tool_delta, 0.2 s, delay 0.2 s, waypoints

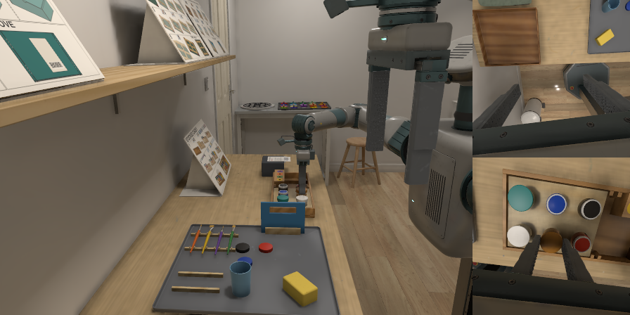R 241 549 1323, 0 100 0, 13 0 99, 44. L 206 150 463, 0 100 0, 2 0 100, 128. Base. Camera 627, -1 30 95, 100 4 0

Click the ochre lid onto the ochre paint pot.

R500500509500499499490 L500500500 B500500500
